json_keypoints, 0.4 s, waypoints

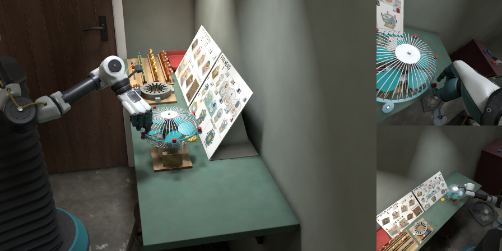R 402 -534 175, 0 0 -100, 32 -95 0, 10, tips 15 29 124, 15 65 126, 6 44 69, -10 41 61, -22 40 55. Base. Camera -88 -1585 848, 47 73 -50, 84 -54 -1
{"arm": {"points": [401.8, -534.2, 295.0, 397.4, -520.1, 175.0, 407.0, -548.5, 175.1], "thumb": [15.4, 29.2, 124.3], "index": [15.4, 64.6, 125.9], "middle": [6.4, 43.8, 68.6], "ring": [-9.6, 40.9, 61.0], "little": [-21.6, 39.6, 55.3]}, "base": [0.0, 0.0, 0.000]}

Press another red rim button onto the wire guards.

{"arm": {"points": [401.9, -534.4, 291.0, 399.1, -524.9, 171.0, 405.5, -543.9, 171.0], "thumb": [14.4, 36.3, 124.4], "index": [16.1, 52.9, 125.1], "middle": [6.4, 43.9, 74.2], "ring": [-9.6, 40.1, 66.4], "little": [-21.4, 39.0, 59.3]}, "base": [0.0, 0.1, 0.000]}
